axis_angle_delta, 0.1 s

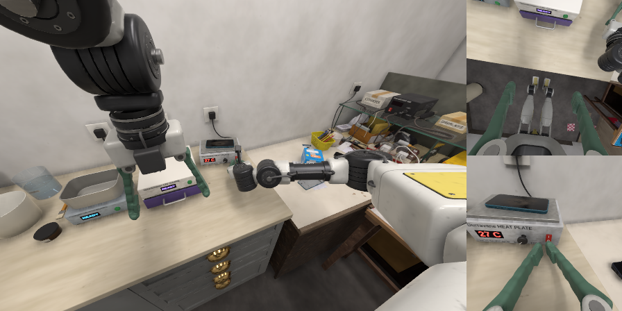R 752 -268 36, 86 -22 -47, -14 -97 21, 7. L 434 11 279, 0 0 -100, 0 -100 0, 124. Head -22 38. Camera 202 -33 548, 73 -29 -62, -37 -93 0

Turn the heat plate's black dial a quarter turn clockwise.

right position: -0.8 1.3 0.1; rotation: -0.41 0.80 -0.44 5.6; gripper: 2.2
left position: 0.0 0.0 0.0
